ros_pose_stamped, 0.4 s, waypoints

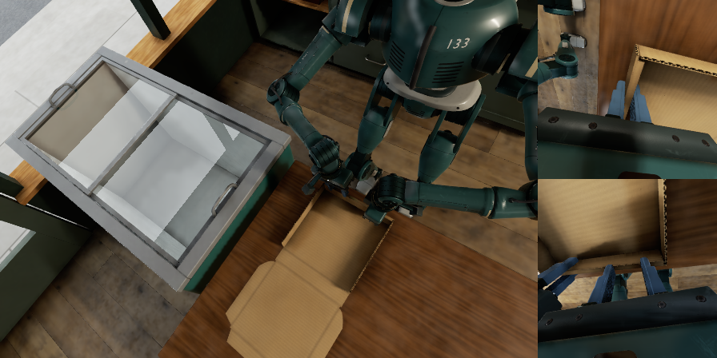R 439 -59 881, -3 17 -99, -1 -99 -17, 40. L 438 63 842, 0 -12 -99, 100 -2 0, 9. Base. Camera 772 148 1800, -24 -40 -88, -57 80 -20
right_pose: {position: {x: 0.4389, y: -0.0589, z: 0.8812}, orientation: {x: -0.996, y: 0.002, z: 0.014, w: 0.085}}
right_gripper: {position: 0.0397}
left_pose: {position: {x: 0.4378, y: 0.0634, z: 0.8422}, orientation: {x: 0.714, y: 0.698, z: -0.043, w: 0.043}}
left_gripper: {position: 0.0095}
base: {forward: 0.0000, left: 0.0000, turn_left: 0.000}

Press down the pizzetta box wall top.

right_pose: {position: {x: 0.4377, y: -0.0592, z: 0.8591}, orientation: {x: -0.996, y: 0.002, z: 0.022, w: 0.089}}
right_gripper: {position: 0.0404}
left_pose: {position: {x: 0.4381, y: 0.0630, z: 0.8412}, orientation: {x: 0.715, y: 0.697, z: -0.043, w: 0.043}}
left_gripper: {position: 0.0304}
base: {forward: 0.0001, left: 0.0001, turn_left: 0.000}
